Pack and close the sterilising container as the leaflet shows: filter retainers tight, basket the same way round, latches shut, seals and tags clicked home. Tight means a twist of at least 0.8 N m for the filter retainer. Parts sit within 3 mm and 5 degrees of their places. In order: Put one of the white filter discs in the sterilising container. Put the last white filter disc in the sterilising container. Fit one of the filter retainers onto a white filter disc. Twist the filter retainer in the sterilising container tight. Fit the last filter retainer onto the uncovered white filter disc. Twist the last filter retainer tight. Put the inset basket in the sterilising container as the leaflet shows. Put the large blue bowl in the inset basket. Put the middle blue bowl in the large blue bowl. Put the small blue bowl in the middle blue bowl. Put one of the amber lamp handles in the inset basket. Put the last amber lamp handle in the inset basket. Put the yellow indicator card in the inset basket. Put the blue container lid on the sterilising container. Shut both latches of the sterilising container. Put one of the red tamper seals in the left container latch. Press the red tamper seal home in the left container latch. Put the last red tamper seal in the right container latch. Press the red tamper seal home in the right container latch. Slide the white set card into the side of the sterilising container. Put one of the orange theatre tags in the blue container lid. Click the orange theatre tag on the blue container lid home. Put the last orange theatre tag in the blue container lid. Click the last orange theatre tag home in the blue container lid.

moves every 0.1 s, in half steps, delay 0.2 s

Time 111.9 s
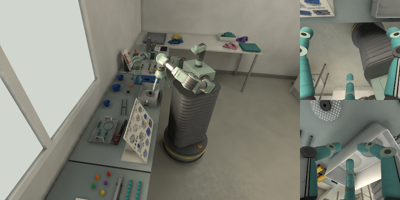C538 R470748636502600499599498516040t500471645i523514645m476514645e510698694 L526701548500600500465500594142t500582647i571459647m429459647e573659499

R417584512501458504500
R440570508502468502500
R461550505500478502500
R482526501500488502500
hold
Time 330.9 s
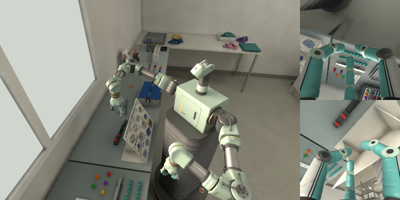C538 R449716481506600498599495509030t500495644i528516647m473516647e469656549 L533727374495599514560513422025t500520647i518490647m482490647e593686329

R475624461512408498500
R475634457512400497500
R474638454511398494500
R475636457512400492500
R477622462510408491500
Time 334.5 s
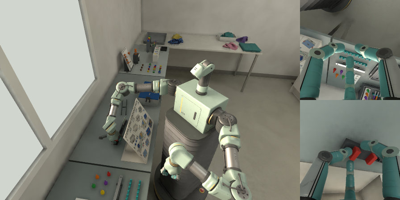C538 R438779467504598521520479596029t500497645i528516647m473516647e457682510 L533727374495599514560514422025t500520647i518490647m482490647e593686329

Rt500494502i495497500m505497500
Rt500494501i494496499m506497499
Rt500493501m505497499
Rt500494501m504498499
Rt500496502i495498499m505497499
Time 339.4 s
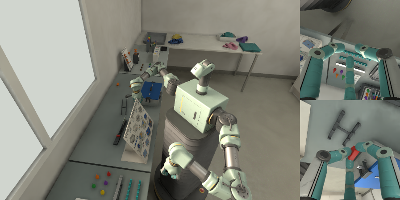C538 R480756561503598517519482597017t500495644i520510646m480510647e526684596 L533727374496599514560513422025t500520647i518490647m482490647e593686329

R587490550
R561492535
R534494521
Re513488499
hold
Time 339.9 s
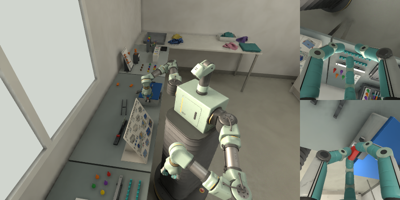C538 R499754572503598517519483597017t500495644i520510646m480510647e555681598 L533727374495599514561514422025t500520647i518490647m482490647e592686329

hold
hold
R504516510501502503500e502494501
R503530519502502505500e504490502
R504536521501504507500e504492500 Le500504500
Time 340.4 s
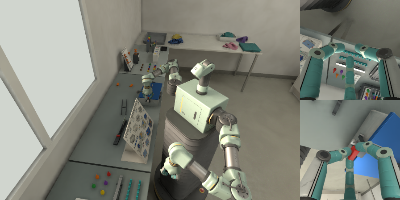C538 R500754573504598517519482597017t500495644i520510646m480510647e557679598 L532727374496599514560513421025t500520647i518490647m482490647e592686329

R503528514502502505500e502496501
R503520508e496496500
R501516503e488494502
R502510501t500501500i498501500m502500500e488492502
R503504499t500502500i496502500m503500500e493494501
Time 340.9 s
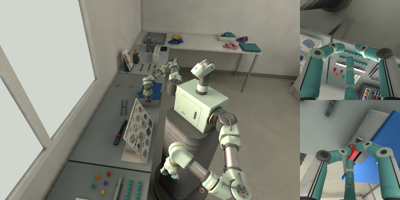C538 R500761577501598519521482596017t500495644i520510646m480510647e557678598 L532727374495599514560514422025t500520647i518490647m482490647e592686330

Rt500504500i494503500m505500500e497498501
Rt500504500i492503500m507500499
Ri491503499m508499498
R504498502t500500499i495501499m506500498
R504504502t500498500i497500499m505499499
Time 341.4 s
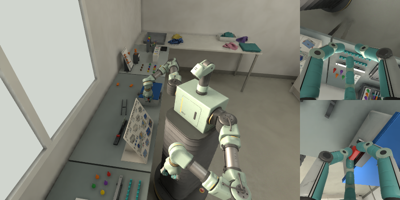C538 R500762576500598519521482596017t500497645i520512648m480512648e556677598 L533727374496599514561513422025t500520647i518490647m482490647e592686330

R504510502t500498499e493498501
Re488494502
R502504501m504500499
Ri495500499
hold
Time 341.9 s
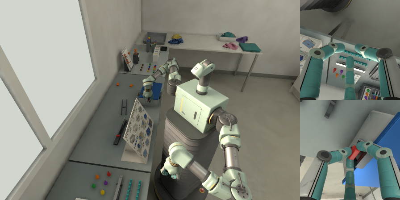C538 R500763576501598519521482596018t500495644i521511648m480511648e555677598 L532727374495599513560514421025t500520647i518490647m482490647e592686330

hold
Ri496500499m503500499
Ri499500500m501500500
Rt500499500i501500500m499500500
Rt500498500i502501500m498501500
Rt500496500i503502500m497502500
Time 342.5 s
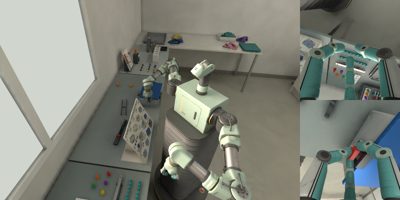C538 R500763576501598519521482596018t500495644i521511648m480511648e555676598 L533727374495599514560513422025t500520647i518490647m482490647e592687329

R502498501t500495501i504503500m496503500
Rt500482502i509507499m490506499
Rt500482502i508507498m491506498
Rt500485501i507507498m492505498
Ri502503498m500501499
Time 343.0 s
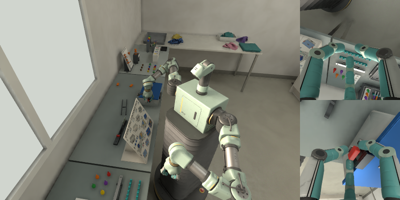C538 R500764576501598519521482596036t500483646i527514648m474515648e555676598 L532727374495599514560513422025t500520647i518490647m482490647e592687330

R502496501i498499500m502499500
R503486503497500501500i497499500m504499500
R503474503493500501500
R505462509485500500500i496498500m503498500
R506454511476500501500m503498500
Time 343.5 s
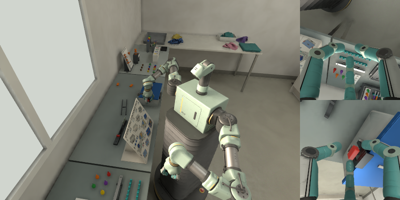C538 R500763577500598518521482596046t500473646i529517646m472516646e555676598 L532727374496599514560513422025t500520647i518490647m482490647e592687329

R505454513474500500500m503498500
R504458510476498501500i496499500m504499500e537494494
R503472508484498502500i497499500m502499500e526498496
Ri498499500m501500500
R502496501
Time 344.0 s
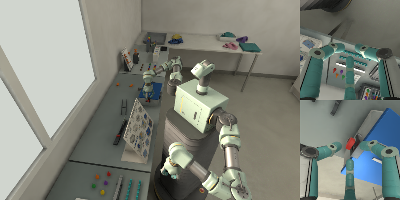C538 R501754579500600502521498598041t500473646i526515646m476514646e563672597 L533727374495599514560514421025t500520647i518490647m482490647e592686330

hold
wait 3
Rt500503501i499499501m500500501
Rt500516502i494498502m505497502
Rt500537497i498501508m501499508
Rt500552486i493500508m507495508
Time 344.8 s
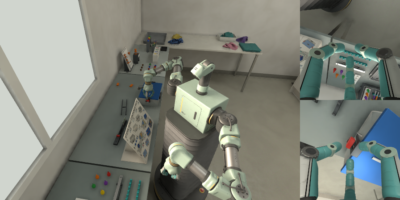C538 R501753579500600500521500598039t500473646i524514647m476514646e565673597 L533727374495599514560513422025t500520647i518490647m482490647e592686330

Rt500543484i492499505m507495506
hold
Ri495498500
Rt500501499i498499499m504498499
Rt500494504i491493491m506497492
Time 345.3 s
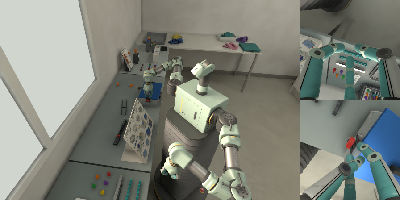C538 R501753579500600500521500598031t500528635i516514655m482510656e565673597 L532727374495599514560513422025t500520647i518490647m482490647e592686330

Rt500483510i496494477m504498475
Rt500478511i502497461m501500460
Rt500477510i506501462m492505462
Ri507505473
Rt500484508i501503489m501503485
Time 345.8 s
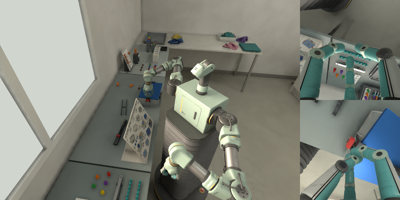C538 R501753579500600500521500598012t500522637i509505635m491503635e565673597 L532727374495599514560513422025t500520647i518490647m482490647e592686330

Rt500494502i503502496m498502497
Rm498501498
R502504501i501501498m498501499
R502516501
R503526499
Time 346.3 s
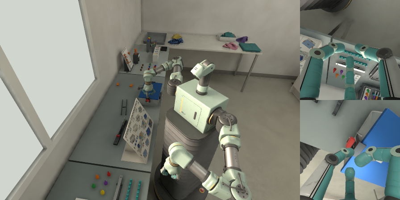C538 R501753579500600500521500598009t500501647i516509609m484509609e565673597 L532727374495599514560513422025t500520647i518490647m482490647e592686330

R503532499
R501530498500500500500
R502528496
R502524494
R502524494e493520501 Le500498500
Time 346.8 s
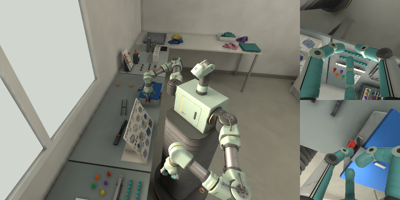C538 R500759579500600500521500598010t500500647i516510609m483509609e564675597 L532727374495599514560513422025t500520647i518490647m482490647e592687330

R503524499t500494503e496520500
Rt500493504
R504518506t500489507
Rt500487509
Rt500485510
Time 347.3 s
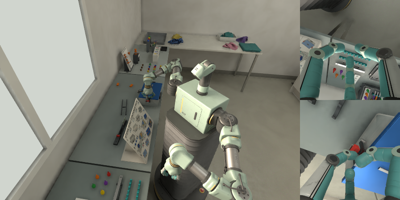C538 R500761577499600500520500598015t500509640i516510609m483509609e563678597 L533727373495599514560514422025t500520647i518490647m482490647e593686329

Rt500483511
R504518506t500482512
R504524506t500481512
R503530503t500479512
R502536505t500480512
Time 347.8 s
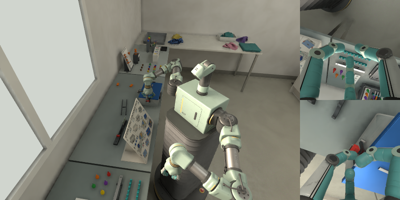C538 R500761577499600501520499598015t500508640i516510609m483509609e563678597 L533727373495599514560514422025t500520647i518490647m482490647e592686329

R502538505
R502540505
R504542506
Rt500470518
Rt500461521
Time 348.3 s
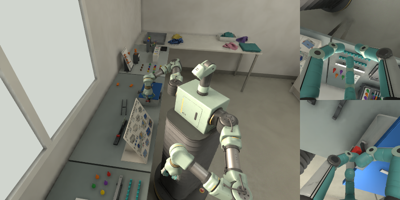C538 R500762576499600501520499598019t500514636i516510609m483509609e561678598 L533727373495599514560514422025t500520647i518490647m482490647e592686330

Rt500465521
R505536515t500456522
Rt500454522
Rt500453521
Rt500451521
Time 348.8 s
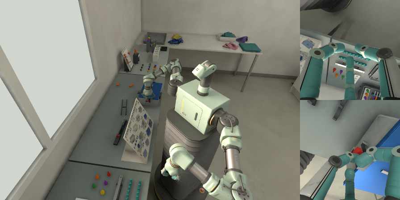C538 R500763575499600502520498598020t500516636i516510609m483509609e561678598 L533727373495599514560514422025t500520647i518490647m482490647e592686330

Rt500449520
Rt500449520
hold
Rt500456520
Rt500456520
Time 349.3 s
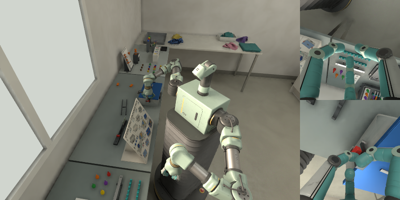C538 R500762576499600503521498598017t500512637i516510609m483509609e561678598 L533727373495599514560514422025t500520647i518490647m482490647e592686330

hold
R504530510
R506518511
R505506513t500455520e514506497
R506496511t500456518
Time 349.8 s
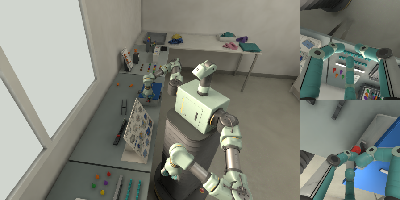C538 R500762576500600502520498598016t500510638i516510609m483509609e561678598 L533727373495599514560514422025t500520647i518490647m482490647e592686330

R506488507
R504478502t500459512
R503470497t500465509
R502460501498500499500t500497500
R505462504t500526493e512484498
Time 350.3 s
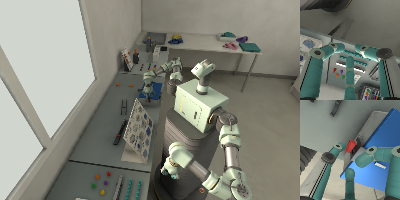C538 R500758578500600500521500598028t500472656i516510609m483509609e563675597 L533727374495599513560513421025t500520647i518490647m482490647e592686330

Rt500529492e507496499
hold
Rt500511495
hold
hold
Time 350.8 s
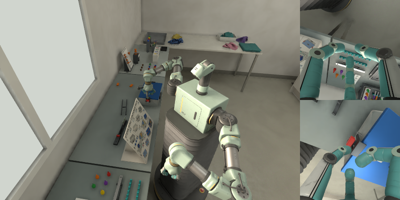C538 R501753579500600500521500598012t500495649i516510609m483509609e565673597 L533727374495599514560514422025t500520647i518490647m482490647e592686329

Rt500493503i502501508m498501508
R503498499t500468508i514507527m487508527
Rt500441506i536521538m464521538
Rt500433498i550529529m450529529
Ri539523513m461523513
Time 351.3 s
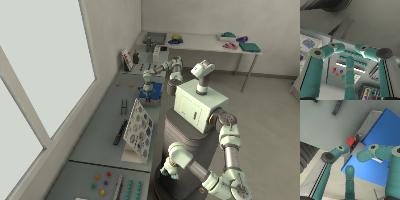C538 R501753579501600500521500598031t500482653i522513626m478513626e565673597 L532727374495599514560513422025t500520647i518490647m482490647e592686329

Rt500471492i524514500m476514500
hold
hold
Rt500502499i497498499m503498499
Rt500510501i491495502m509495502
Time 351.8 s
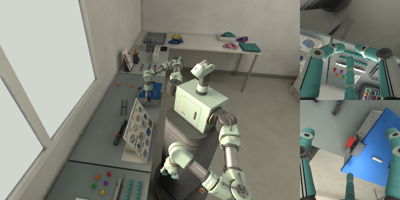C538 R501753579501600500521500598142t500419647i570541647m430540647e565673597 L532727374495599514560513422025t500520647i518490647m482490647e592686329

Rt500531507i477486506m524486506
Rt500535506i477486504m523487504
Rt500535503i477486503m523486503
Rt500535498i483491500m517490500
Rt500534494i487493498m513492498
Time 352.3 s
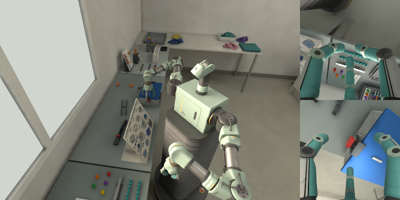C538 R501753579501600500521500598092t500450653i549528651m452528651e565673597 L532727374495599514560513422025t500520647i518490647m482490647e592686329

Rt500531492i490495497m509495497
Ri493496497m507496497
Ri494496497m506497497
hold
hold
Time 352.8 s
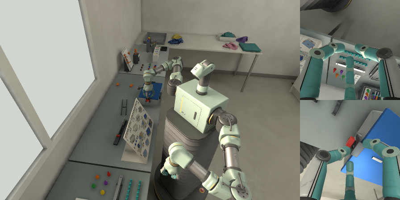C538 R501753579501600500521500598036t500494645i531518649m469518649e565673597 L532727374495599514560513422025t500520647i518490647m482490647e592686329

R482488486
R459476469502500501500
R427462447504500500500
R405452432507500499500e373494507
R392448417507500499500e350498499
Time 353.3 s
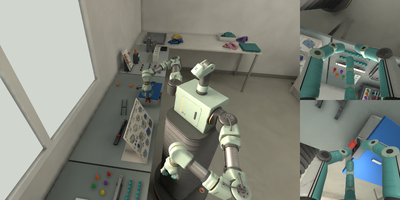C538 R496751576500600500521500598030t500495645i528516647m472516647e561672598 L533727374495599513560513422025t500520647i518490647m482490647e592686329

R389450409507500499500e343502490
R392456402507500499500e336502476
R397464395507500499500e335506463
R405474386506500501500e339510449
R410480379506500501500e339518434
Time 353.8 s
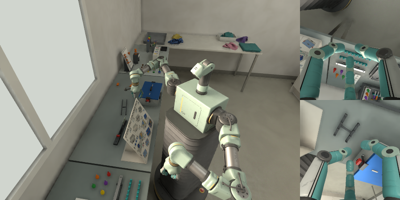C538 R472741557502600506521494598030t500495645i528516647m472516647e531671597 L532727374496599513560513421025t500520647i518490647m482490647e592686329

R417492373506498501500
R423502369507498499500
R433516367507500499500
R440530364507500499500
R450546366506500501500
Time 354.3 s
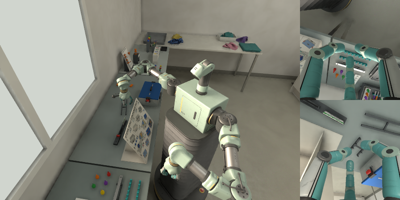C538 R453739531503599511520488597030t500495645i528516647m472516647e497675583 L532727374496599513560513422025t500520647i518490647m482490647e593686329

R460560368506500501500
R471572373506500501500
R479580376506500501500
R483582382506498501500
R487580392506498501500
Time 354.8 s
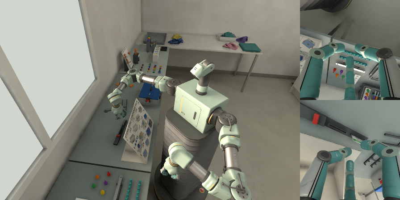C538 R443751502504599517520483596030t500495645i528516647m472516647e472683558 L532727374496599513560513422025t500520647i518490647m482490647e593686329

R490562415
R495544441502500501500
R498522469
hold
R501500498
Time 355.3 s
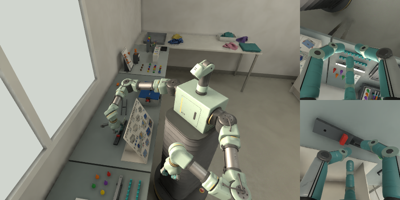C538 R440766483504598520520479596030t500495645i528516647m472516647e463693536 L532727374495599514560514422025t500520647i518490647m482490647e593686329

hold
hold
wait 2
R506516492
R507536483
R508548482
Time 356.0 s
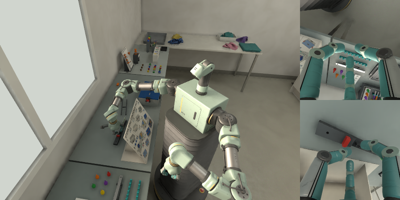C538 R439767482504598520520479596030t500495645i528516647m472516647e462694534 L533727374495599514561514422025t500520647i518490647m482490647e593686329

R507546488
R504540495
R503536499
R502522501500500500500
hold
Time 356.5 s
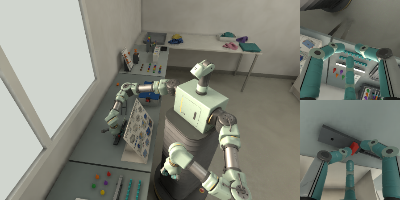C538 R440776479504598520520479596030t500495645i528516647m472516647e462699530 L532727374495599514560514422025t500520647i518490647m482490647e593686329

R502500501
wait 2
Ri496498501m504497501
Rt500499501
Rt500499502i495498500m505497500
Ri494497499m506497499
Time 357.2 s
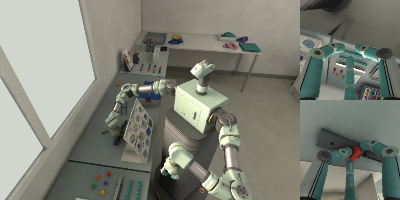C538 R440779479504598520520479596029t500496644i528516647m473516647e463700530 L533727374495599514560514422025t500520647i518490647m482490647e593686329

Rt500498502i494496499m506497499
Rt500497501i495497499
Rt500496501i496498499m504498499
Rt500495501i494497499m506497499
Rt500495501i493497498m507497498
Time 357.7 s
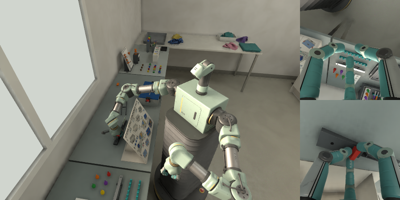C538 R440779479504598520520479596019t500496645i521512647m479512647e463700530 L533727374495599514560514422025t500520647i518490647m482490647e593686329

Rt500495501i493498498m508497498
Ri491498497m509498497
Rt500498501i490499497m509499497
Rt500501501i490500497m510500497
R503496499
R503482499
R502464501
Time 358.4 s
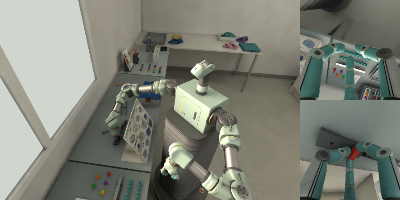C538 R440779479504598520520479596018t500494645i520511647m480511647e463700530 L533727374495599514560514422025t500520647i518490647m482490647e593686329

R501438503t500502499
R503420508499506502500
R508412527498526506500
R513414551494552508500
R517422583493582512500
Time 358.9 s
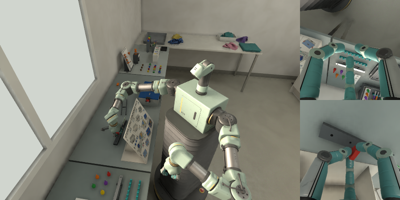C538 R440769479504598520522480596017t500495645i520511647m480511647e462696532 L532727374495599514560514422025t500520647i518490647m482490647e593686329

R520428606489604515500
R523434620488616512500
R525438621489618511500
R521444609491610507500
R517452592491594505500
